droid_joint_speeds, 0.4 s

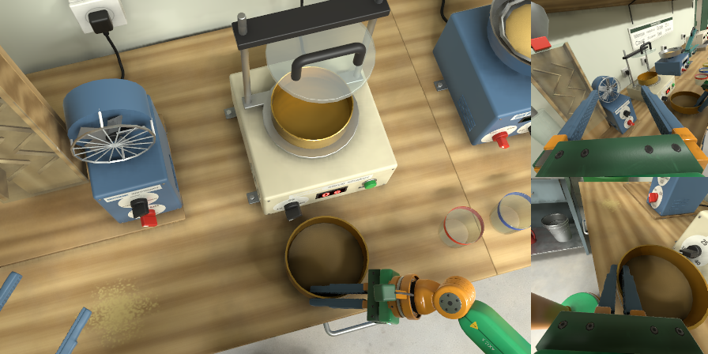R joints -25 50 -2 124 -89 50 -62, 282 -91 31, 29 79 -54, 94 -35 -1, 9. L joints -32 50 73 125 128 -63 132, 330 252 329, 77 -64 -7, -64 -74 -23, 80. Torso joints 839. Camera 188 20 989, 32 -8 -94, -26 -97 -1

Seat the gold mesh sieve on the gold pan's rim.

[0.01, 0.05, 0.05, 0.08, 0.00, 0.01, 0.12, 1.00, 0.00, 0.00, 0.00, 0.00, 0.00, 0.00, 0.00, 0.00, 0.000]
